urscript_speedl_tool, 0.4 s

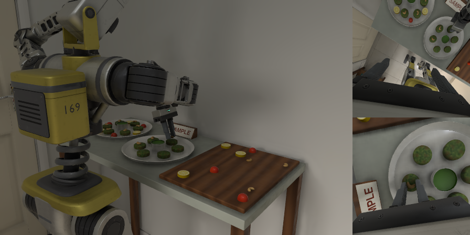R -26 417 1205, 24 95 -18, -60 0 -80, 24. L -339 131 1090, 6 99 14, 92 0 -39, 110. Base. Camera 462, 0 27 96, 100 0 0

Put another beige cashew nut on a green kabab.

speedl(in_tool([-0.005, 0.000, 0.011, 0.00, 0.01, 0.01]), a=5) # right
rq_move(165) # right
speedl(in_tool([0.000, 0.000, 0.000, 0.00, 0.00, 0.00]), a=5) # left
rq_move(0) # left
set_base([0.000, 0.000, 0.000])
